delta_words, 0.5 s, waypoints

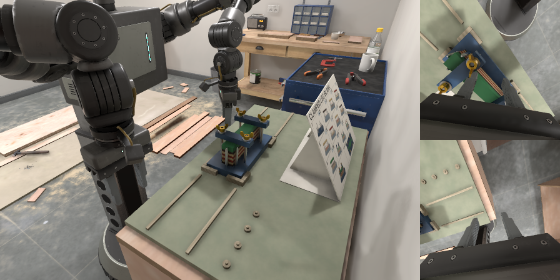R -167 343 357, 0 100 0, -63 0 -78, 50. L 53 421 798, -1 100 0, -10 0 100, 54. Base. Camera 600, -1 54 84, 100 2 0

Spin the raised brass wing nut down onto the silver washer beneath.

R down 1 near 3 tipaway 1 L left 41 down 1 near 2 tipaway 0 open 1 B500500500
